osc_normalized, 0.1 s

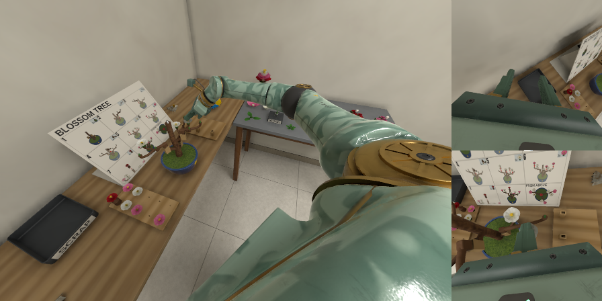R 684 -281 184, 50 52 -69, 72 -70 0, 0. L 614 429 341, 71 -19 -67, -26 -97 0, 50. Base. Head -40 48. Camera 142 -51 592, 51 -43 -75, -64 -77 0

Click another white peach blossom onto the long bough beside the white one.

[-0.002, -0.001, -0.026, 0.000, 0.000, 0.000, 0.98, 0.000, 0.000, 0.000, 0.000, 0.000, 0.000, 0.09, 0.000, 0.000, 0.000, 0.000, 0.000]
